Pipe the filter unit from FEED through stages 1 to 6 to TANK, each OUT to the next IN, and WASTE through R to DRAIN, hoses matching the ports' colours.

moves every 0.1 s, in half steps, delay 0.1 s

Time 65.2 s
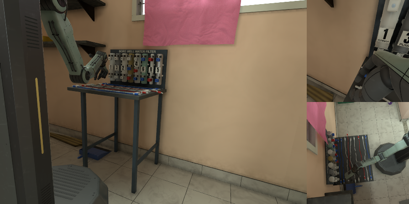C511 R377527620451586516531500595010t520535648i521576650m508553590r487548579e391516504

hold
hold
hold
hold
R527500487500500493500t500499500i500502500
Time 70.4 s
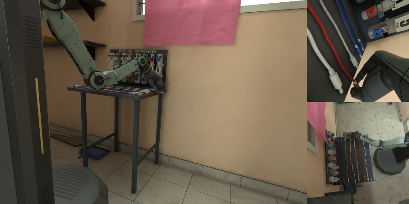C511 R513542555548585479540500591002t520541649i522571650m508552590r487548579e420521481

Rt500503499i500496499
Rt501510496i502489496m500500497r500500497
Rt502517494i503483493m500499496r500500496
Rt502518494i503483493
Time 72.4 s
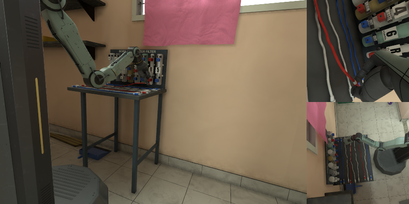C511 R486528570550586500490505599000t520543648i523569650m508554576r486552567e418520485

R401488545500444500500
R401488545504444500500
R404488546506444499500
R406488545506442499500t504517495
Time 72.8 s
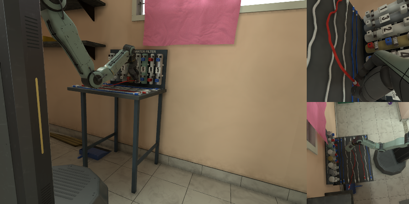C511 R464525581547585523450505587000t520543648i523569650m508554576r486552567e415520487

R408488544508444498500
R409488543511444496500
R414490547514446496500
R420494553514448496500
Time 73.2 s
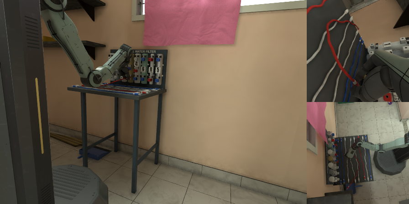C511 R444522592536581547420502559000t521543648i523569650m508554576r486552567e413520490

R443502561512458497500
R480512569509474499500
R506516566504488500500
R518510555
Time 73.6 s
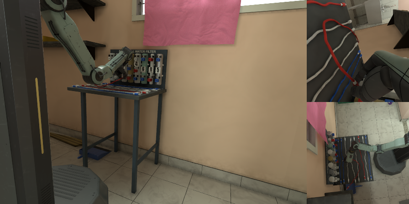C511 R437523606526577558409500541000t521543648i523569650m508554576r486552567e414515497

R516504535
hold
R502500503
hold
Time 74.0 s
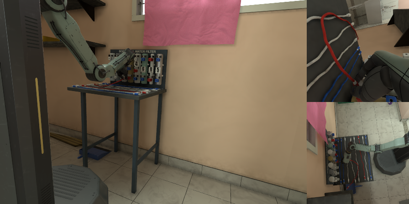C511 R439524611526577559409500540000t521543648i523569650m508554576r486552567e416512500

hold
R505500504
R507498508
R506496510500502500500
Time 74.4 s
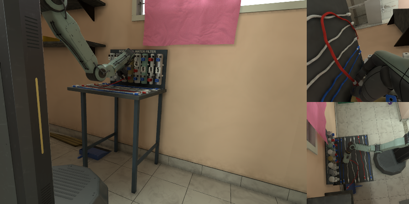C511 R440524612526577559409500540000t521543648i523569650m508554576r486552567e416511501

R503498510
R502500508
R504500507t504518494i501483494
R505500509
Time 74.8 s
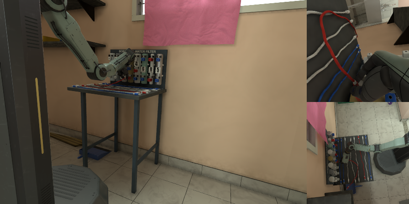C511 R441523614527577558409500541000t521543648i522569650m508554576r486552567e417510502

R505500509
R506498510
R507498512
R510498513
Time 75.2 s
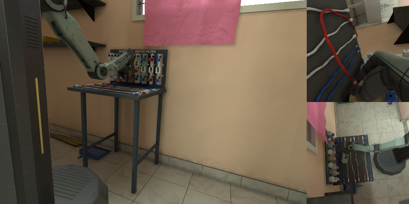C511 R441523616526577558409500541000t523543648i521570650m508554576r486552567e417509504

R510500513
Rt499516494
R507498508
hold
